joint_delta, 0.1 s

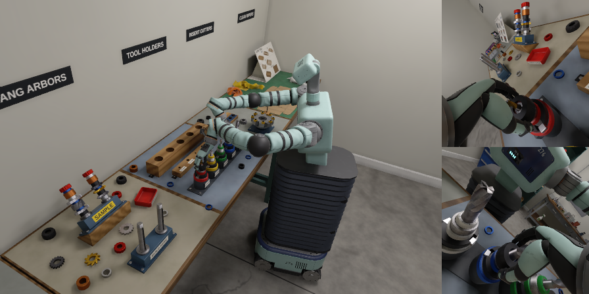R joints 93 9 -52 52 156 -135 -44, 473 79 130, 0 0 -100, -94 34 0, 53, tips 13 6 104, 20 72 105, 6 72 105. L joints 93 75 -82 102 106 -121 161, 551 369 129, 0 1 -100, -30 -95 -1, 53, tips 13 -6 105, 20 -72 105, 6 -72 106. Torso joints 186. Base. Camera 254 1501 1002, 15 -82 -55, -97 -22 6

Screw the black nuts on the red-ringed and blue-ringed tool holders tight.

R500498500497500499499498t500503500i500497500m500498500 L500501500500500500499498t500497500i500502500m500502500 B500500500
